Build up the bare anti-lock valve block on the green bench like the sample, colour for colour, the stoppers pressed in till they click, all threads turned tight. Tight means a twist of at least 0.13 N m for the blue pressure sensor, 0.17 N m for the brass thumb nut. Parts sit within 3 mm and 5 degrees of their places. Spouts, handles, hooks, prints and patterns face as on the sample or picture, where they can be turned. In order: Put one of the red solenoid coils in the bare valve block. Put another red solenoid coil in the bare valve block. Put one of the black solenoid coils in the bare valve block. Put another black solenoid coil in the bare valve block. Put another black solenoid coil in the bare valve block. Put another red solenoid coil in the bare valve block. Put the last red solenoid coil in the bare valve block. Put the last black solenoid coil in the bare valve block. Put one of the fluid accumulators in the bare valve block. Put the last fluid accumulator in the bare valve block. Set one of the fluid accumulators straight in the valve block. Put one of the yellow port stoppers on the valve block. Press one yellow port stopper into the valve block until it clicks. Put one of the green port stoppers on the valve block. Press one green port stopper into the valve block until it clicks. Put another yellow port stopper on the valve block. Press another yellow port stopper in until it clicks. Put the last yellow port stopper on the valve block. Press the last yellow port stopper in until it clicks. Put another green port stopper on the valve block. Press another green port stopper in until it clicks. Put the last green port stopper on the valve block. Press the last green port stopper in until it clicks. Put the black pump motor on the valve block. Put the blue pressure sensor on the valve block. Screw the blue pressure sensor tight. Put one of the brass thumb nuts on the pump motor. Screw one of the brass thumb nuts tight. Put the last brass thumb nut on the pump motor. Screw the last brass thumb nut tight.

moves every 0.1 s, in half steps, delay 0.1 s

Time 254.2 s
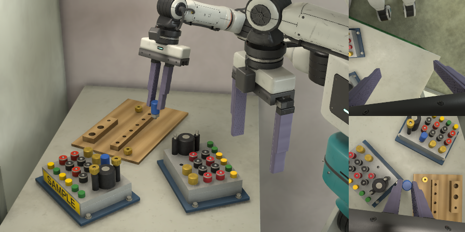C528 R493681590486596478413498549022e556642650 L540642477500600500541500409128e604587441

R562532417499470498500
R553550429499472498500
R535564454499478498500
R515568478497484499500
R505558493
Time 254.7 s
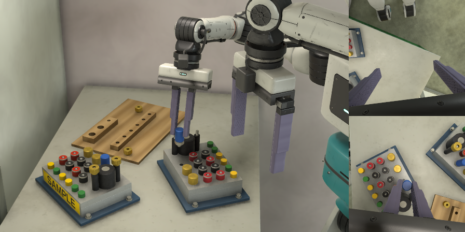C528 R507693572493597476404499526022e554644649 L539642477500600500541500409128e605587441

R502542499500498500500
R500520500
R500506500
hold
hold
